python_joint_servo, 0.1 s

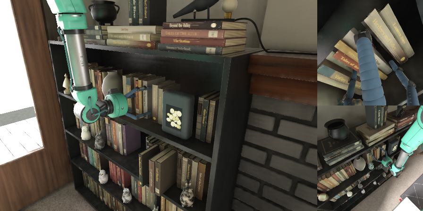R joints 4 34 35 108 1 -84 0, 818 -64 399, 99 -10 -5, -10 -100 0, 128. Torso joints 246. Camera 162 -711 715, 71 61 -36, 65 -76 1
arm.servo_j([0.072, 0.596, 0.613, 1.890, 0.024, -1.473, -0.002])
arm.gripper.move(0.128)
torso.move(0.246)

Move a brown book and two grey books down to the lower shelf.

arm.servo_j([0.101, 0.602, 0.608, 1.878, -0.058, -1.462, 0.002])
